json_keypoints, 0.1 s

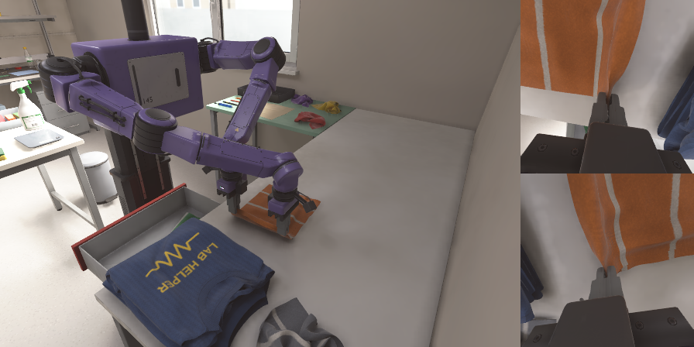R 588 20 835, 1 1 -100, -5 100 1, 3. L 403 9 836, 0 2 -100, 6 -100 -2, 6. Base. Camera 935 -549 1416, -52 69 -50, 79 61 0
{"right": {"points": [587.2, 18.1, 954.7, 589.0, 8.2, 834.6, 587.7, 31.4, 834.9]}, "left": {"points": [402.7, 6.4, 955.7, 403.4, -4.6, 835.5, 401.9, 21.7, 835.9]}, "base": [0.0, 0.0, 0.000]}

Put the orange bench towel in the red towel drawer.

{"right": {"points": [585.4, 28.5, 1001.6, 586.2, 17.9, 881.6, 586.7, 38.1, 881.5]}, "left": {"points": [400.8, 30.8, 1002.5, 400.5, 18.9, 882.5, 401.1, 42.6, 882.6]}, "base": [-0.3, 0.0, 0.000]}
